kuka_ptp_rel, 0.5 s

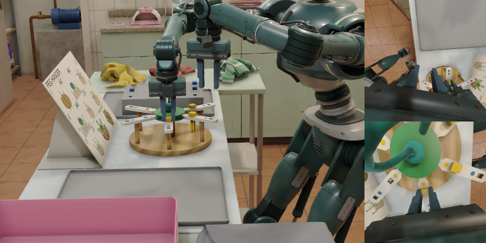R joints 96 21 -102 85 -83 81 -8, 496 -71 113, -1 -1 -100, -94 33 0, 17. L joints 102 34 -82 100 -77 102 -60, 439 122 260, 0 0 -100, 80 -60 0, 30. Torso joints 384. Base. Camera 1038 1614 697, -31 -89 -32, -94 34 -3

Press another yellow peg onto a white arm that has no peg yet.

R: PTP_REL {A1 0.79, A2 0.25, A3 0.49, A4 0.44, A5 0.49, A6 0.77, A7 0.15}
R: GRIP(0.0)
L: PTP_REL {A1 0.13, A2 0.08, A3 0.09, A4 0.25, A5 0.11, A6 0.07, A7 0.21}
